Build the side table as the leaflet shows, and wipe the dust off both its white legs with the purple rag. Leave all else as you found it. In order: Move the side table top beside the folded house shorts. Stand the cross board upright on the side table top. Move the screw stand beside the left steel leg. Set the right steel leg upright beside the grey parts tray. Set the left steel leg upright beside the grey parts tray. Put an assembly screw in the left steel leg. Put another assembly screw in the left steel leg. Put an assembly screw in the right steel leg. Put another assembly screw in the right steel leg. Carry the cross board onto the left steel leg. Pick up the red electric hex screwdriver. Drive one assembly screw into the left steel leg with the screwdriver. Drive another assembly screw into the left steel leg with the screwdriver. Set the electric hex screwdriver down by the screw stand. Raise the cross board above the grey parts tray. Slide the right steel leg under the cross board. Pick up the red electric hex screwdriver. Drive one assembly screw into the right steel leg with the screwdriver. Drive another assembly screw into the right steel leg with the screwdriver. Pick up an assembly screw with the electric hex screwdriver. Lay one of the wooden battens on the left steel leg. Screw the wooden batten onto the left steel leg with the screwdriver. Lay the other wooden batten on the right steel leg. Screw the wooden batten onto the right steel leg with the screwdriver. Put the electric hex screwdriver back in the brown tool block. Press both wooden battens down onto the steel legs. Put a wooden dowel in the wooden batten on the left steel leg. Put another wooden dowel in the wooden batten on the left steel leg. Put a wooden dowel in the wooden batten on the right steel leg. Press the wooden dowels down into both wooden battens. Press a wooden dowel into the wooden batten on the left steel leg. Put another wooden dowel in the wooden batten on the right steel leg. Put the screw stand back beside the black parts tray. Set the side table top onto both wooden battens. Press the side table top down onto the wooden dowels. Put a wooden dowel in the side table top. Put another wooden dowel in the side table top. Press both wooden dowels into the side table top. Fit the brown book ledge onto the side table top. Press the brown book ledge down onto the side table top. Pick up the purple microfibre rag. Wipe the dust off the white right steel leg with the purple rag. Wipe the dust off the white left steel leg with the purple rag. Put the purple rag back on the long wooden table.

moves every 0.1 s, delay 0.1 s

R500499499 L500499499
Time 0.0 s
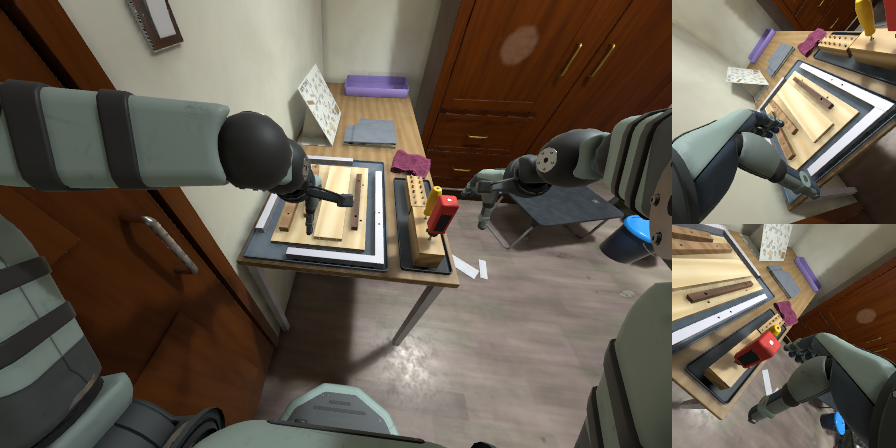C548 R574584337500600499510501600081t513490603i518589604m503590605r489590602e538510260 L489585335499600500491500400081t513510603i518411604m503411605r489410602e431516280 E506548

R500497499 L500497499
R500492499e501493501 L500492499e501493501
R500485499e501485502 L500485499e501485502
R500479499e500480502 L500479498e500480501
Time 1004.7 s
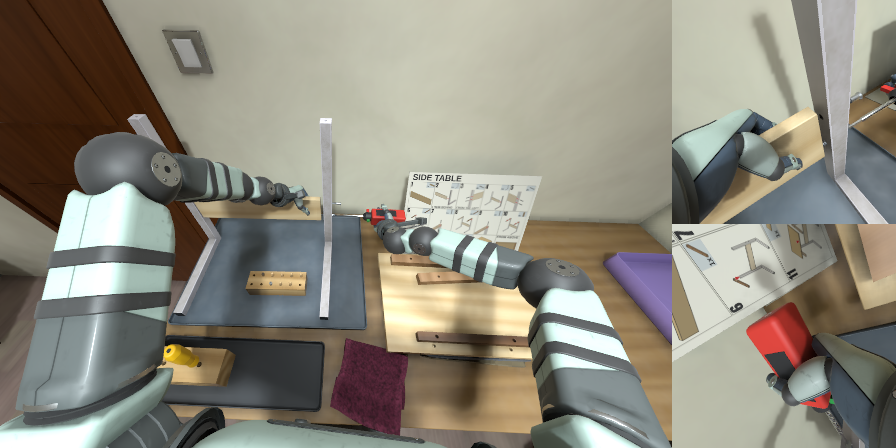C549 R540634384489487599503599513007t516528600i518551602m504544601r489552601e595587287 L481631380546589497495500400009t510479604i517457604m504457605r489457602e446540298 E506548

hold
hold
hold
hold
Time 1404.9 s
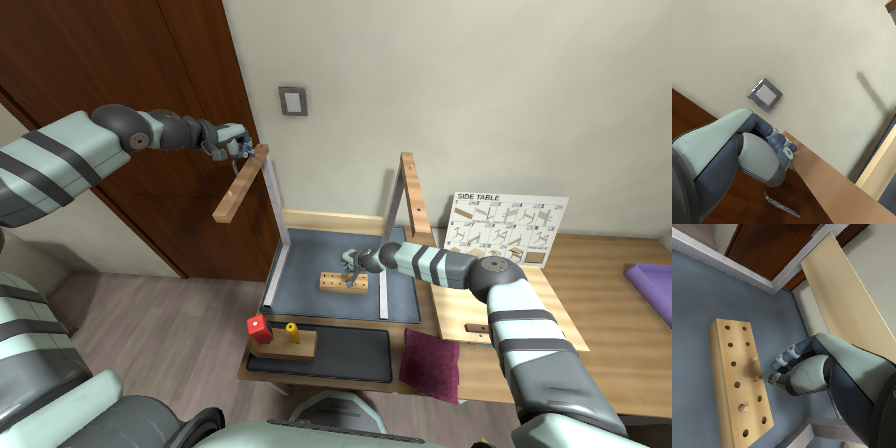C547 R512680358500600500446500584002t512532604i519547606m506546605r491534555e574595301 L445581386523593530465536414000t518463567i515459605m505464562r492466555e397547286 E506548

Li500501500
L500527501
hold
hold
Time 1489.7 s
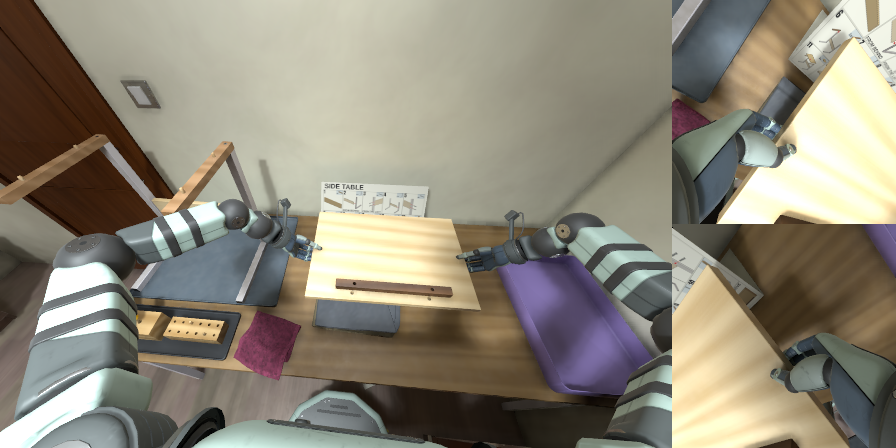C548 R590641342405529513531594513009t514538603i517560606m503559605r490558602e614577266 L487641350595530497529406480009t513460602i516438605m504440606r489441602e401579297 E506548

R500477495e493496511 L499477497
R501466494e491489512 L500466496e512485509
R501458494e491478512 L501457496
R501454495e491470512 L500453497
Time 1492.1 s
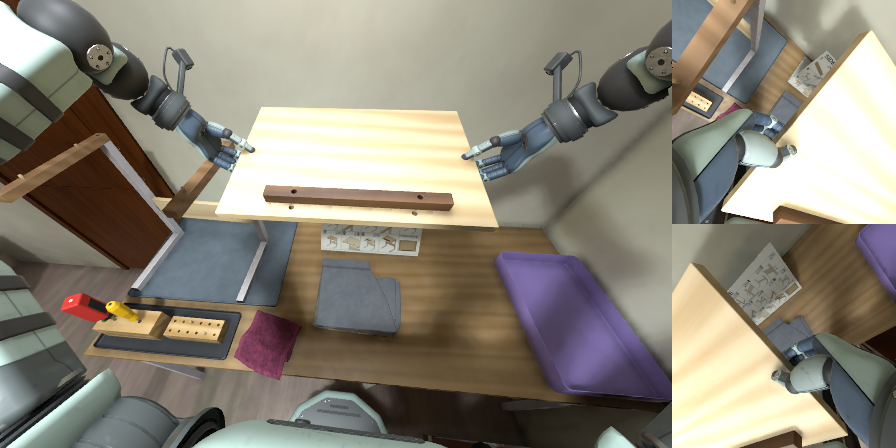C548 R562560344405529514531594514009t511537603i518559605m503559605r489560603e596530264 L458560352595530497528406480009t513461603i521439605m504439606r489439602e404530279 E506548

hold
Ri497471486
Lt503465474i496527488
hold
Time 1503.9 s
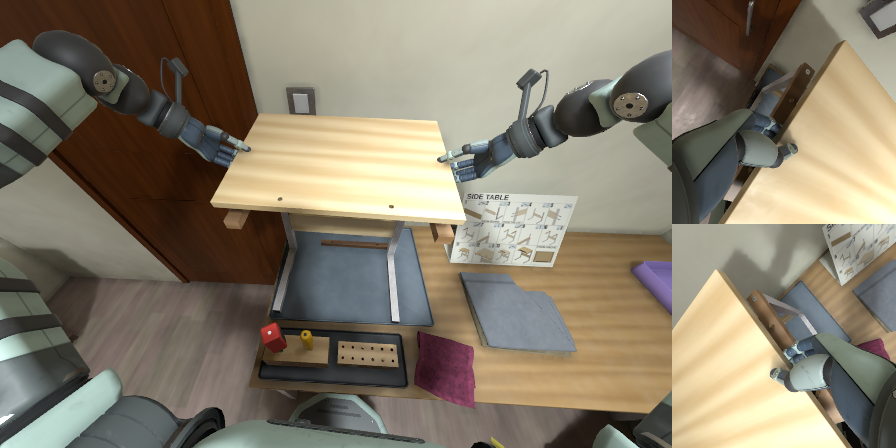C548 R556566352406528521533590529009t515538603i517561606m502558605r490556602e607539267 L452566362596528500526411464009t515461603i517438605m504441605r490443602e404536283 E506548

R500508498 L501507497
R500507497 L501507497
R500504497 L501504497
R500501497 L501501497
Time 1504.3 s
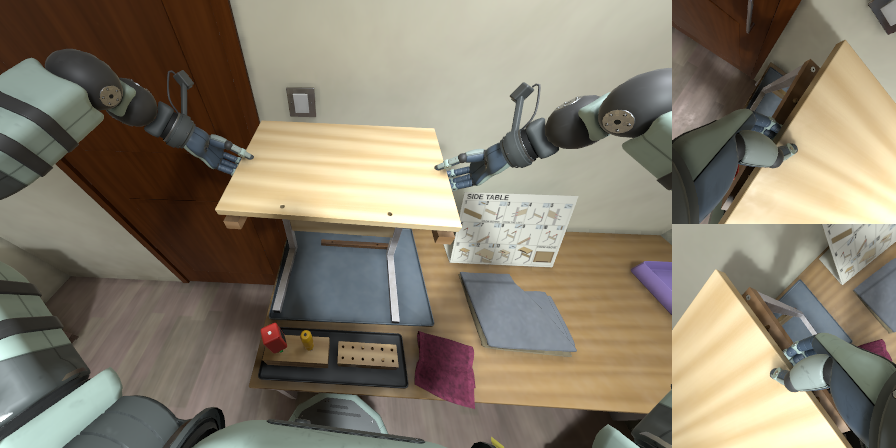C548 R556571352406528521533590529009t515538603i517561606m502558605r490556602e608541267 L453571362596528500526411464009t515461603i517438605m504441605r490443602e401539283 E506548

hold
hold
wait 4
Lt499465473i500532486m500514495
hold
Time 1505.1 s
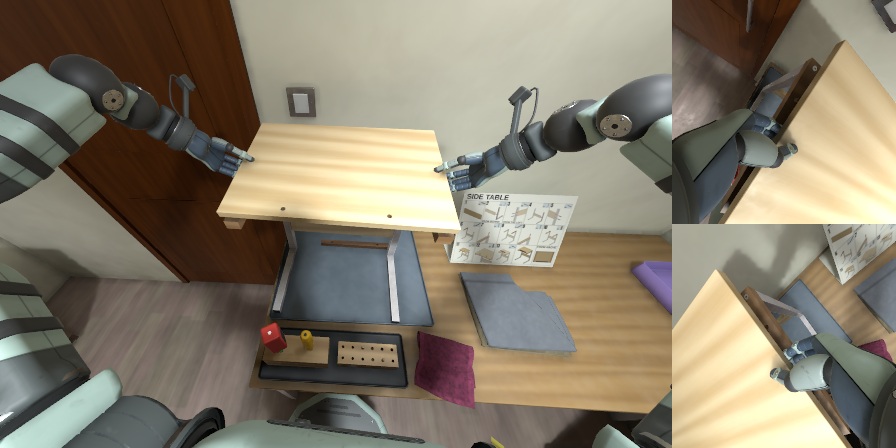C548 R556572352406528521533590529009t515538603i517561606m502558605r490556602e609541267 L453572362596528500526411464009t515461603i517438605m504441605r490443602e401539283 E506548

hold
R499498498 L501498497
R499499498 L501499497
R499501498 L500501497
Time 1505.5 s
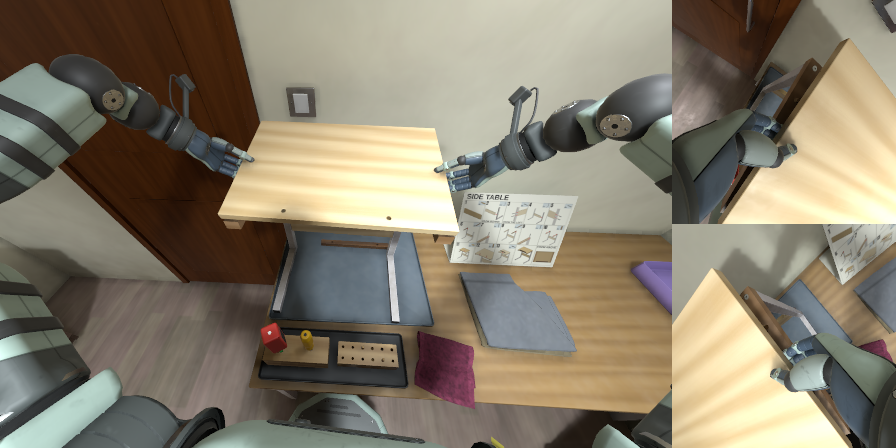C548 R556572352406528521533590529009t514538603i517561606m502559605r490557602e608541267 L453572362596529500527411464009t514461602i517438605m503440605r490442602e401539283 E506548

R499502498500499499500 L500502497
R499503497 L501502497501499501500
R500502497 L501502497
R500502497 L501501497
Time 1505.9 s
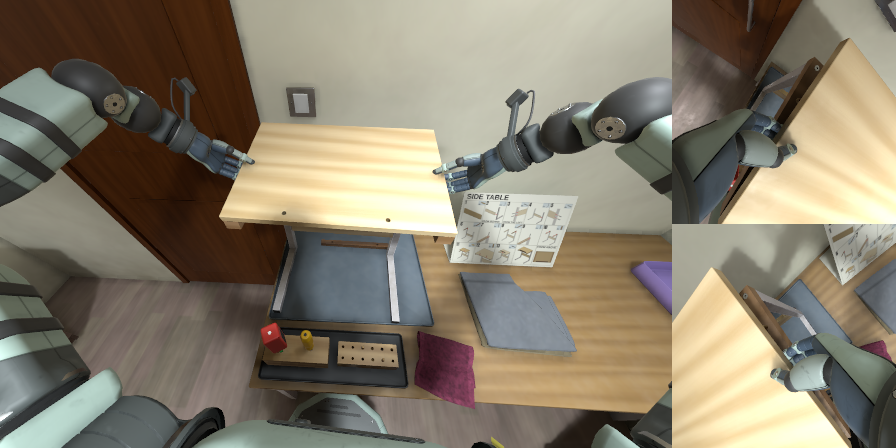C548 R556573352406528520533590529009t514538603i517561606m502559605r490557602e609542267 L453574362596529501527411464009t514461602i517438605m503440605r490442602e400540283 E506548

R500502497 L501501497
R500502497 L501501497
R499502497 L501500497
R499502497 L501499497
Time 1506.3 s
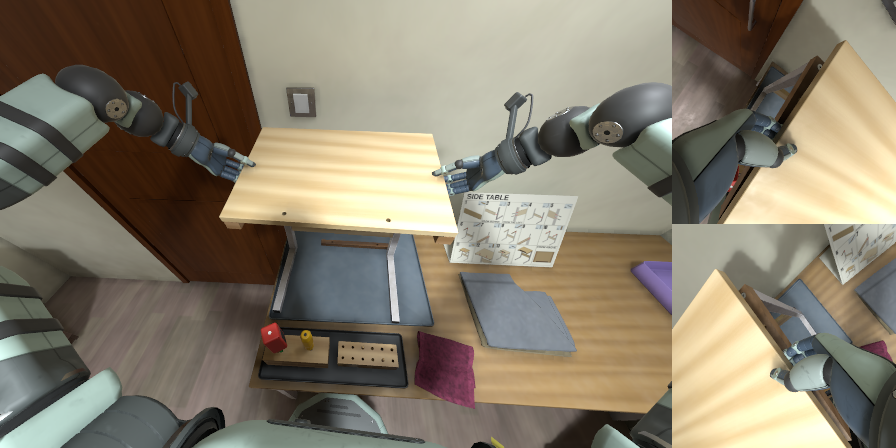C548 R556574352406528520533590529009t515538603i517561606m502558605r490556602e609542268 L453575362596529501527411464009t514461602i517438605m503441605r490443602e400541283 E506548

hold
hold
hold
hold
hold
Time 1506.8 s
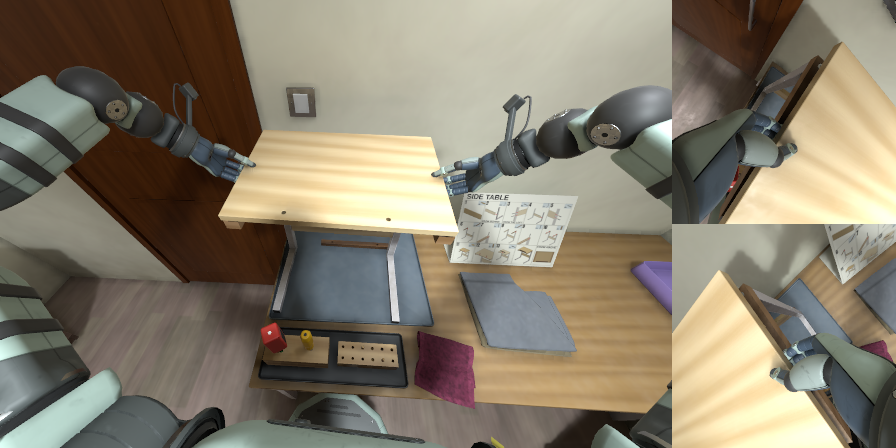C548 R556575352406528520533590529009t515538603i517561606m502558605r490556602e609543268 L453575362596529501527411464009t515461602i517438605m503441605r490443602e400541283 E506548

hold
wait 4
R500498497 L501497498
R500497497 L501496498
R500496498 L501496497
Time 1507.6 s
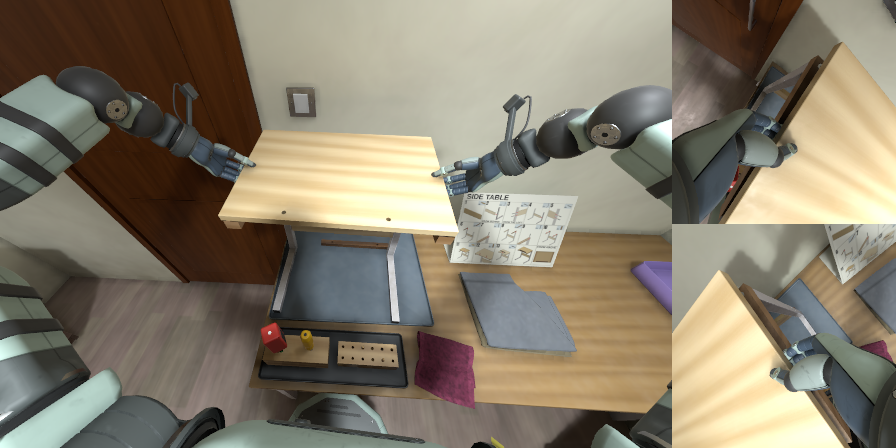C548 R556575352406528520533590529009t515538603i517561606m502558605r490556602e609542268 L453575362596529501527411464009t515461602i517438605m503441605r490443602e400541283 E506548

R500496497501500500500 L501495497501500500500
R500497497502500500500
Rm502484494r500493498 L502497497502500500500
R500498498502500499500 L501498497503500500500
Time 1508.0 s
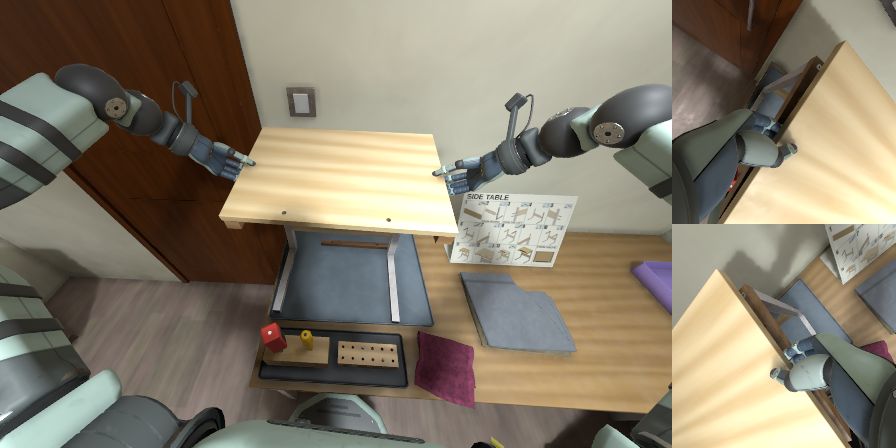C548 R556574352406527521533590530009t515538603i517561606m502558605r490556602e609543267 L453574362596529501527411464009t515461602i517438605m503441605r490443602e400541283 E506548

R499498498503500499500 L501498497504500500500
R499499498503500499500 L500499497
R499499498503500499500 L500499498503500500500
R499499498503500499500 L500500498
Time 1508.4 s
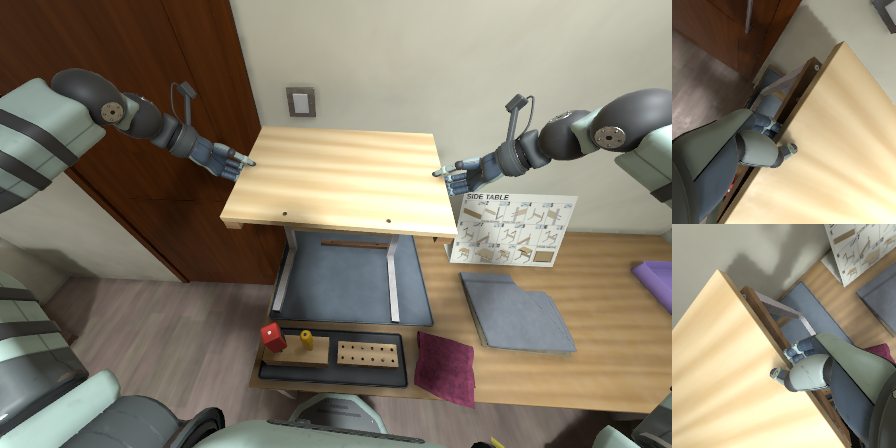C548 R556575352406528521533589532009t515538603i517561606m503558605r489556602e610543267 L453575362596528502526412461009t515461602i517437605m503441605r490443602e398542282 E506548

L500500497502500500500
R498499498502500500500
L500499498502500501500
R499499498
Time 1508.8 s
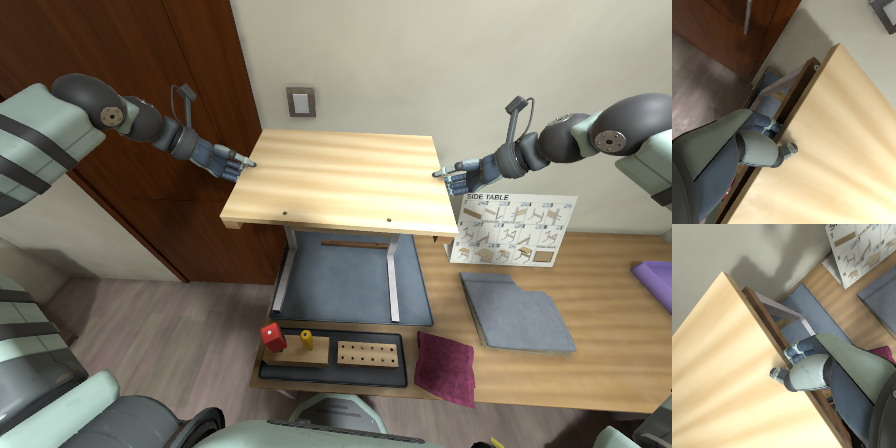C548 R556575353406527522533588534009t515538603i517561606m503558605r489555602e611544266 L453575362596528502526412459009t515461602i517437605m503441605r490444602e397543282 E506548

hold
hold
hold
hold
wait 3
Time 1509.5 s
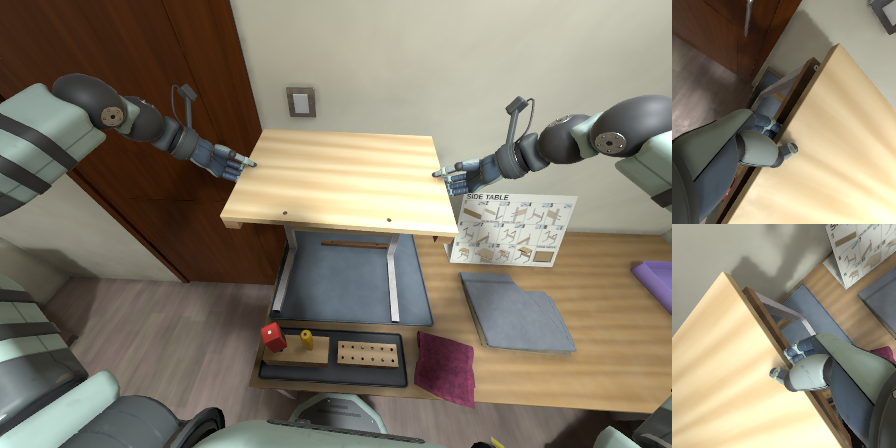C548 R556575353406527522533588534008t516538603i517561606m503558605r489554602e611544266 L453575362596528502527413459009t515461602i517438605m503441605r490445602e397543282 E506548

R498499498
L500499498
R497499498 L499499498
L498499498t498465472r500505498
R496499498
L498499499
R496499499 L497499499
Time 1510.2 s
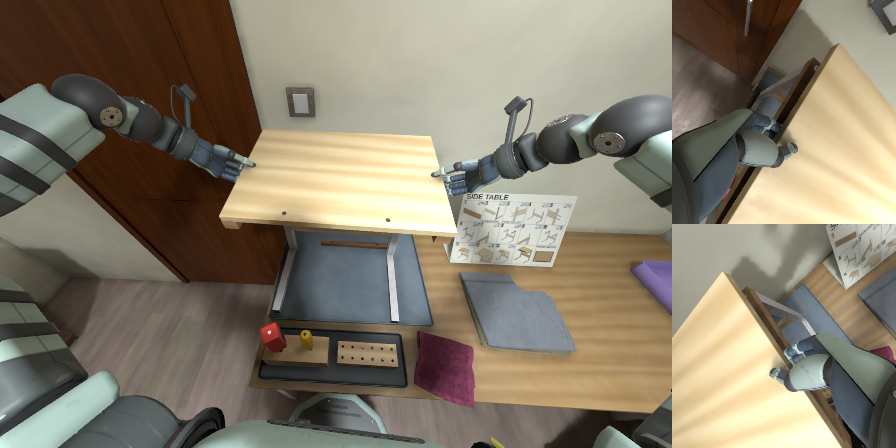C548 R555575353406527522533588534008t516538603i517561606m503558605r489554602e610544267 L452575362596528502527413459009t515461602i517438605m503441605r490445601e397543282 E506548

R495499499
L497499498
hold
R496500499
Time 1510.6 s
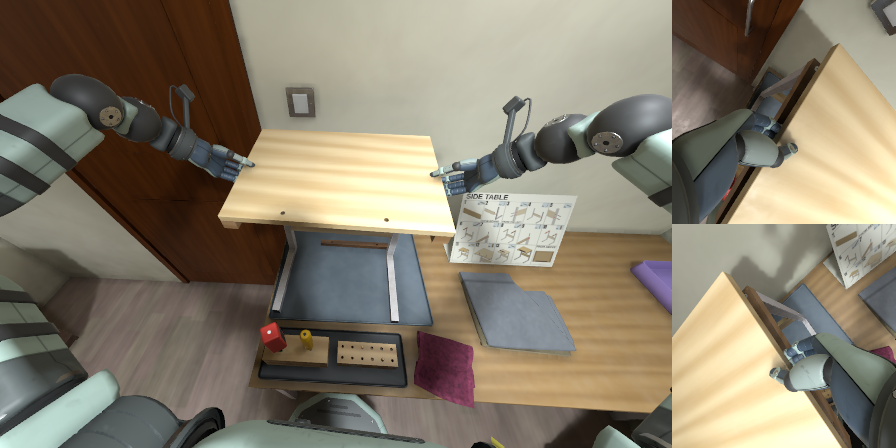C548 R555575353406527522533588534008t516538603i517561606m503558605r489554602e610544267 L452575362596528502527413459009t515461602i517438605m503441605r490445601e397543282 E506548

hold
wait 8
R496499498 L498498499
L498497499
L498496498
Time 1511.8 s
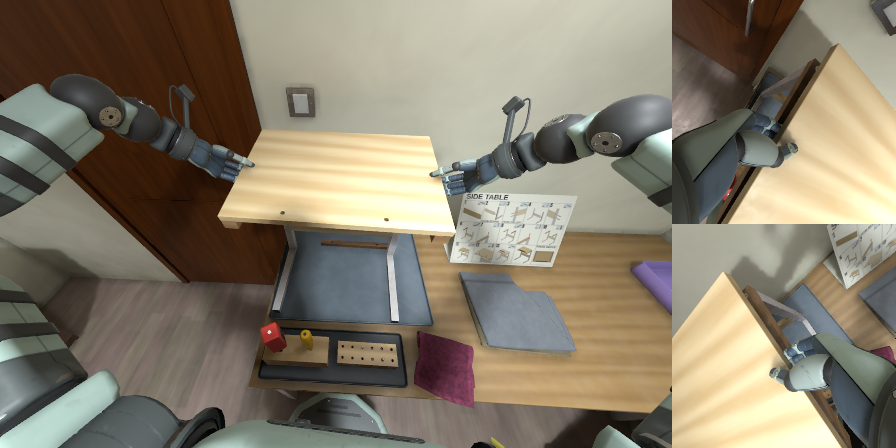C548 R555575353406527522534588534008t516538603i517561606m503558605r489554602e610544267 L452575363596528502527413459009t516461602i517437605m503441605r490445601e397543282 E506548

L498496498
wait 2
R497500498
hold
L498499498
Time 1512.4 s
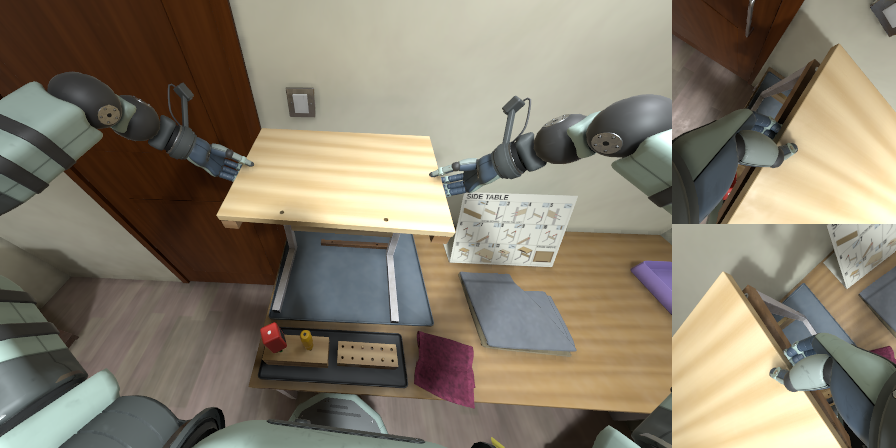C548 R554575353406527522533588534008t516538603i517561606m503558605r489554602e610544267 L451575362596528502527413459009t515461602i517437605m503441605r489444601e397543282 E506548

L498500498
L499500498
L499500498502500500500
hold
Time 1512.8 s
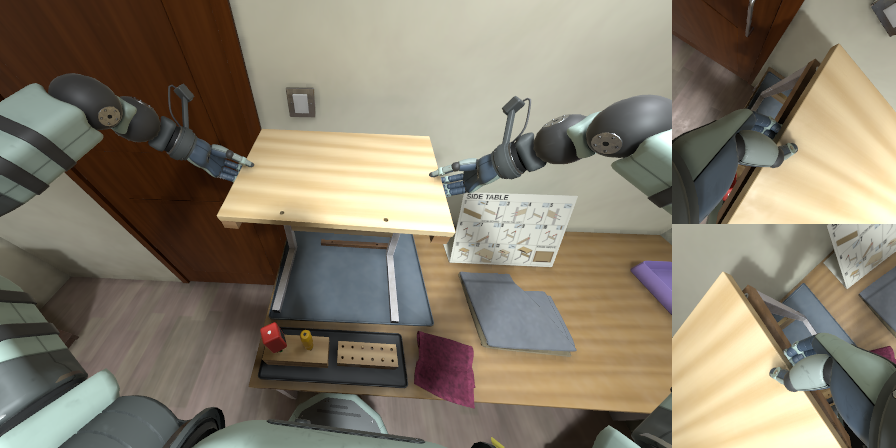C548 R554575353406527522533588534008t516538603i517561606m503558605r489554602e610544267 L451575362596528502526413459009t515461602i517437605m503441605r489445601e397543282 E506548

L499500499
R497500499 L499500499
hold
hold
hold
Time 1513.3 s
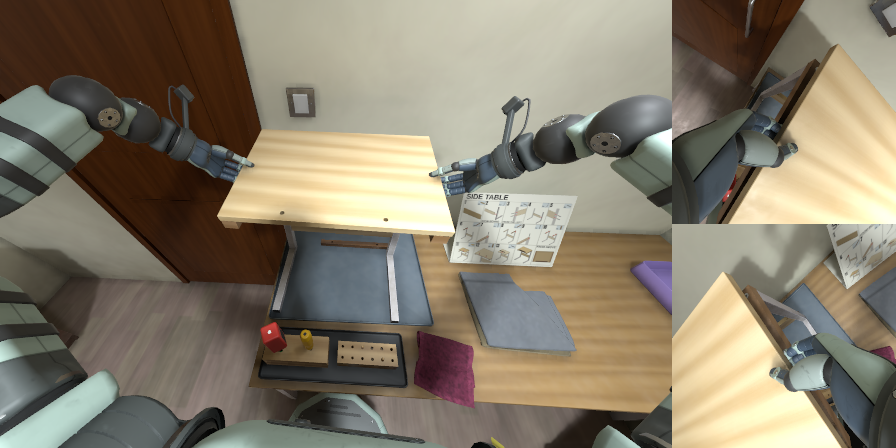C548 R554575353406527522533588534008t516538603i517561606m503558605r489554602e610544267 L451576363596528502526413458009t516461602i517437605m503441605r490445601e396543282 E506548

hold
hold
Lt498464471m502514494r500504499
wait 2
Rt496504497i500499500m500499500r500501500
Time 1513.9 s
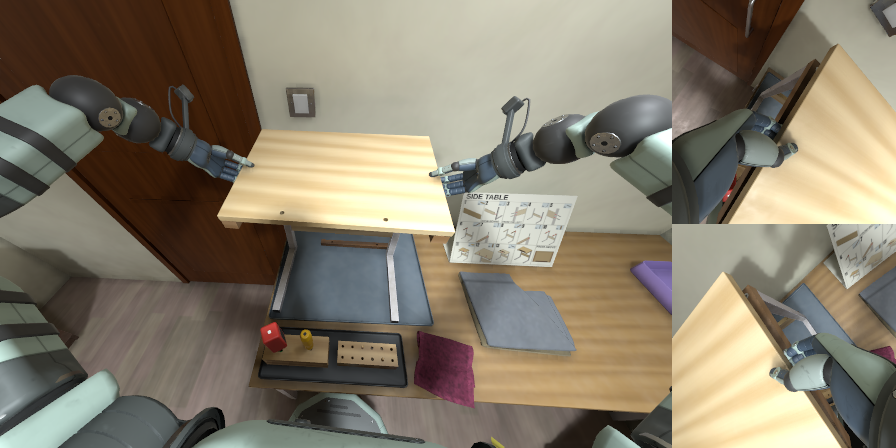C548 R554575353406527522533588534008t516538603i517561606m503558605r489554602e610544267 L451576363596528502526413458009t516461602i517438605m505441605r489445602e396543282 E506548

Rt497472502r500501500
Rt498470501i500499500m500499500r500499500
Rt499472500r500499500
R497501499t499485499i500497500
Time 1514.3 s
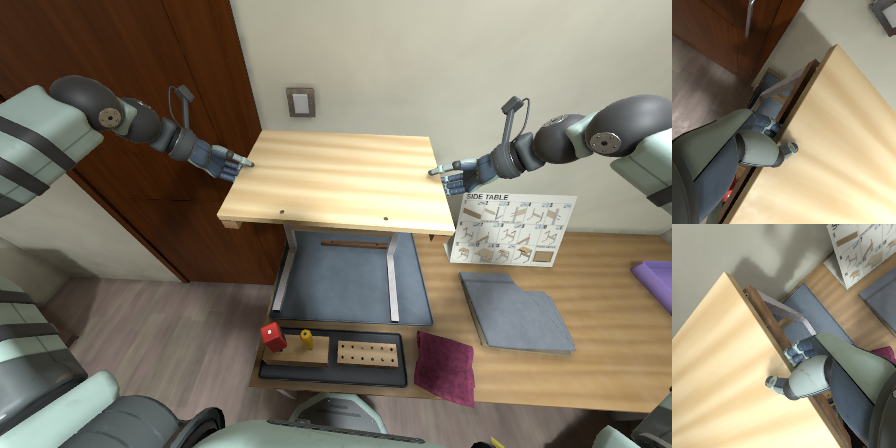C548 R554575353406528522534588534033t514515605i517563606m503558605r489554602e610544267 L451576363596528502526413458009t516461602i517438605m505441605r489446602e396543282 E506548

Rt499497500
Rt500503501m500499500
Rt501505501
hold
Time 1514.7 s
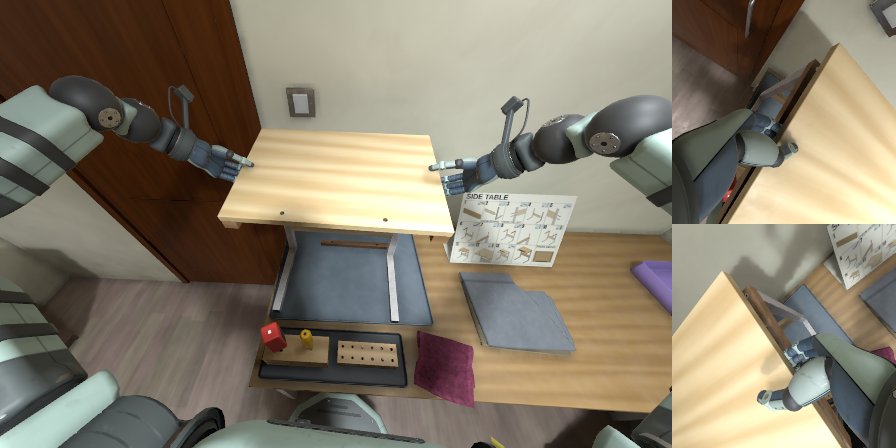C548 R554575353406528522534587535039t513508604i517562606m503558606r489554602e610544267 L451576363596528502526413458009t516461602i517438605m505441605r489445602e396543282 E506548

Rt500502500
Rm500500499
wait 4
R499500498
hold
R501500499
R502500498
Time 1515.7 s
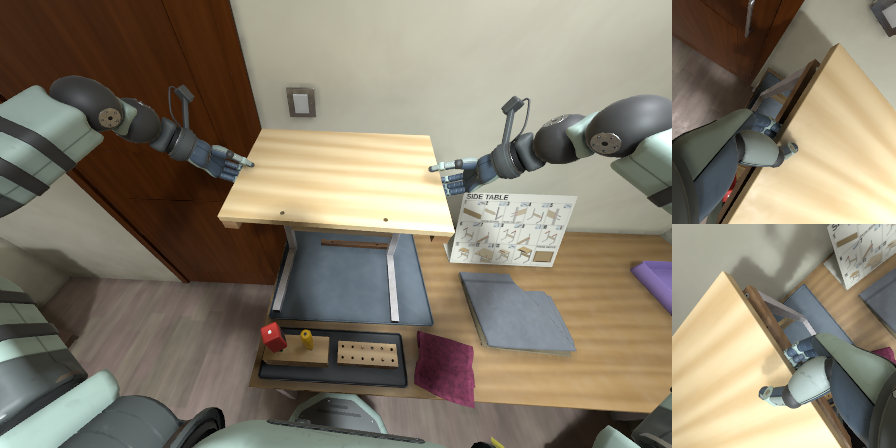C548 R554575353406528522534587535036t513512605i517563606m503558605r489554602e610544267 L451576363596528502526413458009t516461602i517438605m505441605r489445602e396543282 E506548

R503501498
R504501498 Lm500513495r500505498
R505502498
R506502498
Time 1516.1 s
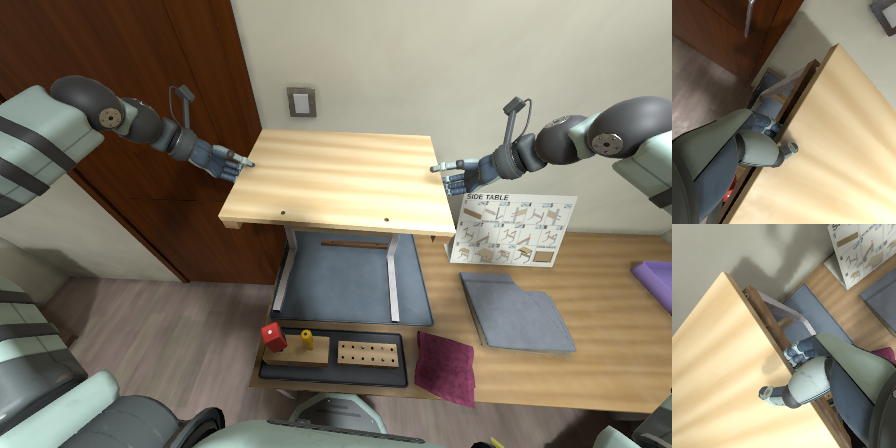C548 R555575353406527522533588535035t513512605i517562606m503558605r489554602e611544267 L452576363596528502526413458009t516461602i517438605m505441605r489446602e397543282 E506548

R507502498i500499499r500501500
R507502498
R507502498i500499500m500501500
R505500498
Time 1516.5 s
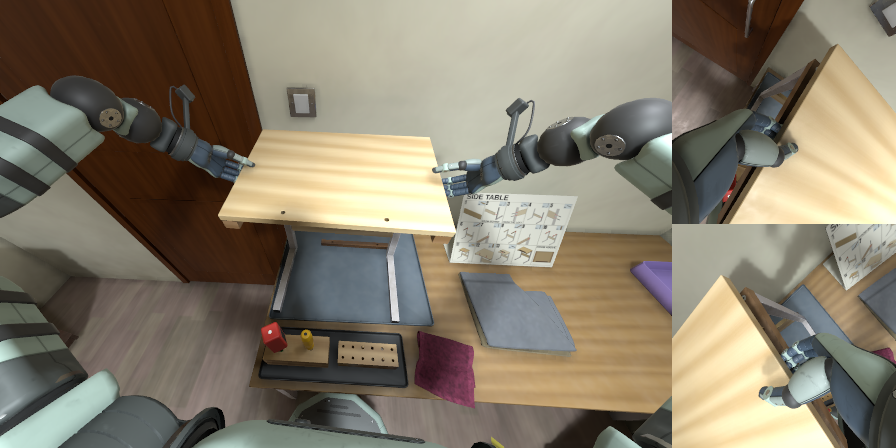C548 R557576353406527522534588535036t513512605i516563606m503558605r489555602e612545266 L452576363596528502526413458009t516461602i517438605m505441605r489446601e397543282 E506548

R505499497i500496500m500499500
R505498497 L499499498501500500500
R507497497m500497499
R508497497i501498499m500498499
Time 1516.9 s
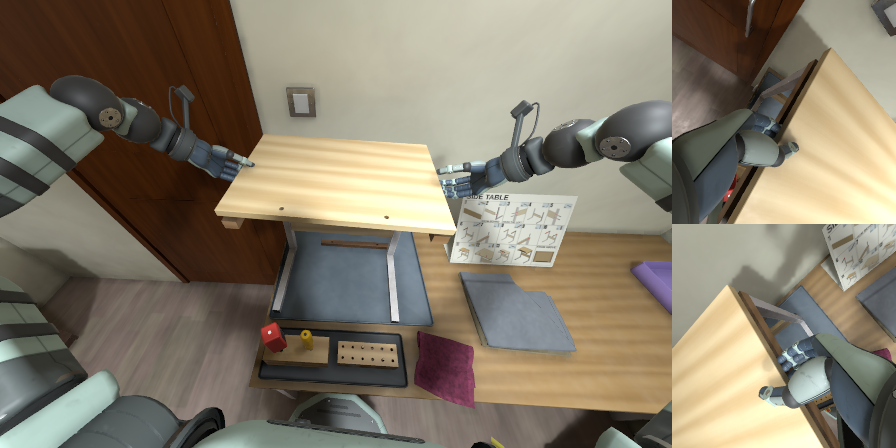C548 R559576352406527522533588535036t513512605i516562606m503560606r489555602e612545265 L451576362596528502526413458008t517461602i517437605m505442605r489447601e397543282 E506548

R509498497
R509499497t501501500i500501500
R506499497t502501500
R503499498
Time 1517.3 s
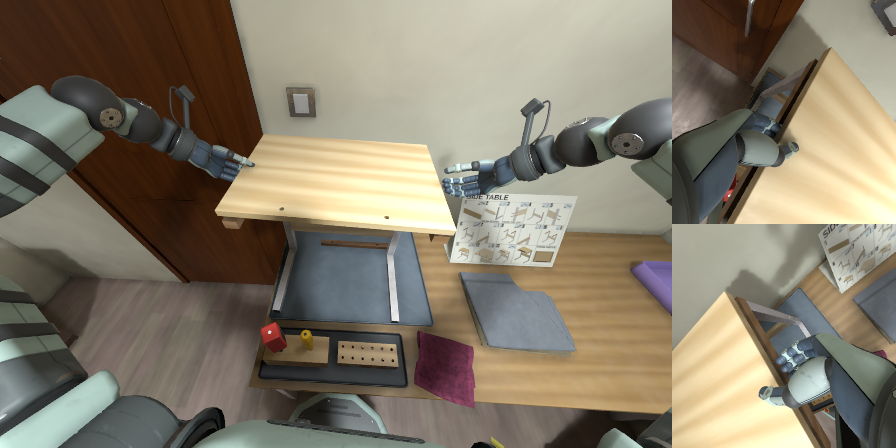C548 R563576352406527522533588535035t514512605i517561605m503558605r489555602e613545264 L452576363596528502526413458008t517461602i517437605m505442605r489447601e397543282 E506548

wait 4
Lt497463470r501502500
hold
hold
Lr500500499
hold
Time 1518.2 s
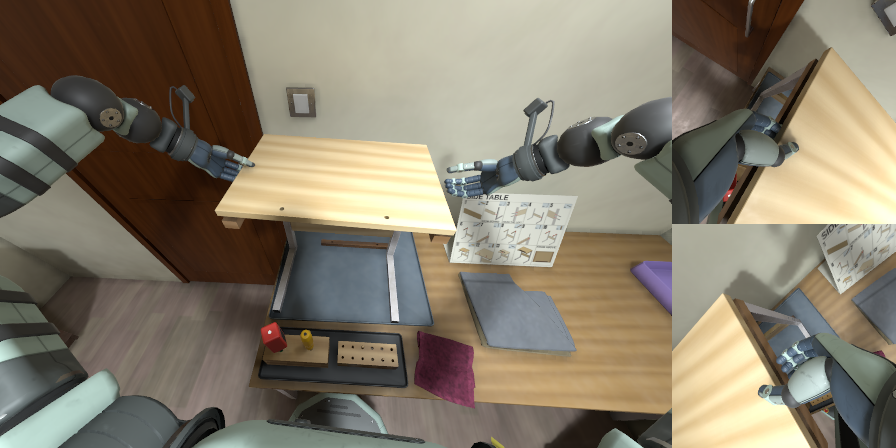C548 R564576352406527522534588535034t515513605i517561606m503558605r489555602e613545264 L452576363596528502526413458008t517461602i517437605m505442605r490447601e397543282 E506548

R500499499
Lr500502500
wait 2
Rt504502500i500503500m500500501 L499498498
Rt525515498i501516500m500510502r500504501 Lr500501500
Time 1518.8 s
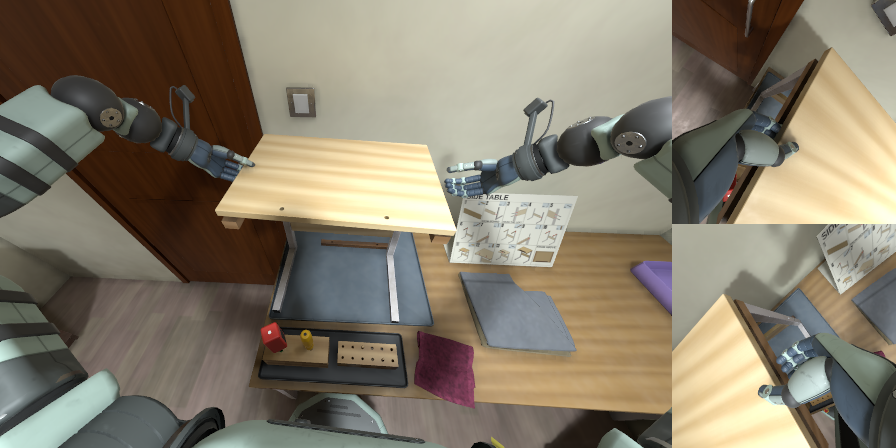C548 R564576352406527522534588534034t515513605i517561606m503558605r489555602e612545264 L452576363596528502526413458008t518461602i517437605m505442605r490447601e397543282 E506548

Rt540534487i503541491m500536502r498523502
Rt537551472i505549481m500558490r497547495
Rt513557462i504537480m501555481r496556482 Lr500499500
Rt491544469i503519484m501534480r498538482
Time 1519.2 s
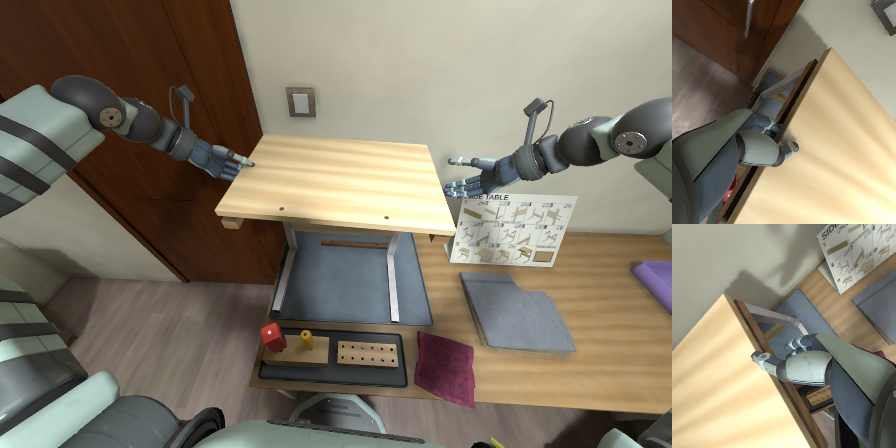C548 R564576352406527522534588534041t556543594i519600599m503593607r488579604e612545264 L452576363596528502526413458008t518461602i517437605m505442605r490447602e397543282 E506548

Rt487525482r499518487
Rt494508494i499500500m500503496r500505496 Li500534486r500501499
Rt498495504i495482515m499482512r501494505
Rt494482511i492454524m499442516r502462515 Lr500502499
